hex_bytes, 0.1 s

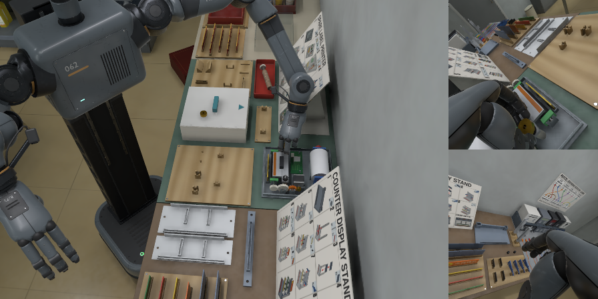R -348 649 331, 0 100 0, 65 0 -76, 96, tips 17 -13 122, 29 106 123, 6 107 125, -18 107 121. L 165 1040 870, 2 100 7, 30 -7 95, 22, tips 17 -27 124, 25 -67 125, 6 -64 124, -14 -43 56. Base. Camera 1125, -4 77 64, 100 5 0

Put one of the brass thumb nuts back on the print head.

800800800800800800000800800800800800800800800800800800800800800800800800800A6F80084280080E7D08018007AB8007FF80D834800800800
